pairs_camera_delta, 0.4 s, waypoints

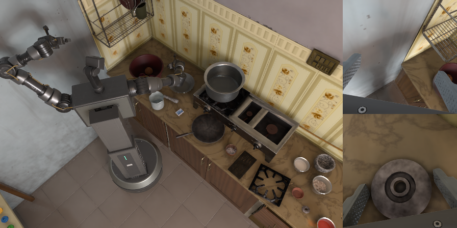R 16 -469 2458, -15 -17 97, 96 -28 9, 96. L -735 -484 1708, -2 -30 95, 99 -10 -1, 110. Base. Camera 2692, -6 -51 -86

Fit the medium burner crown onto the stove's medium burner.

R: position x=+0 y=+0 z=+0 grip=-10 | L: position x=+0 y=+0 z=+0
